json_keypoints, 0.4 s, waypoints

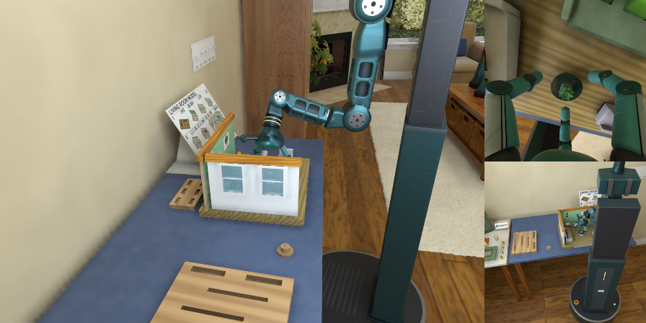R 337 163 77, 3 5 -100, 4 -100 -5, 83, tips 0 -50 152, 43 25 152, -43 25 152. Base. Camera -61 1133 631, 41 -80 -44, -90 -44 -5
{"arm": {"points": [333.7, 156.9, 196.3, 335.2, 214.8, 79.2, 338.9, 111.8, 73.8], "thumb": [0.0, -49.6, 152.2], "index": [43.4, 25.0, 152.1], "middle": [-43.2, 24.9, 152.5]}, "base": [0.0, 0.0, 0.000]}

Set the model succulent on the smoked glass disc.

{"arm": {"points": [333.1, 156.6, 325.2, 334.6, 214.6, 208.2, 338.3, 111.5, 202.7], "thumb": [0.0, -49.5, 152.3], "index": [43.4, 25.4, 152.2], "middle": [-43.4, 25.3, 152.3]}, "base": [0.2, 0.0, 0.000]}
